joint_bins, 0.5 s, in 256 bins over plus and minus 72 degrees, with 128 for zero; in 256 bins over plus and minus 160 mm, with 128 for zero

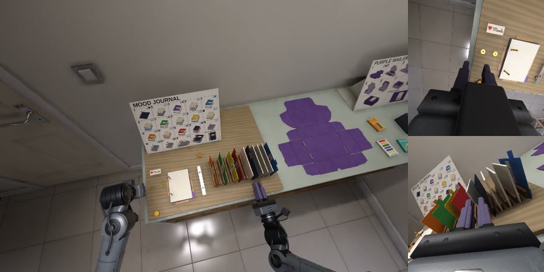R joints 1 41 -79 80 70 11 -108, 387 -246 894, 98 21 -1, 19 -90 -39, 13. L joints -21 6 -3 125 20 -90 -2, 355 279 946, 25 5 -97, 21 -98 0, 30. Torso joints 575. Base. Head 0 62. Camera 224 0 1689, 47 0 -88, 0 -100 0

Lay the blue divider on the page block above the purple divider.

133 140 130 119 127 132 116 35 128 128 128 128 128 128 128 82 128 128 128 128 128 128
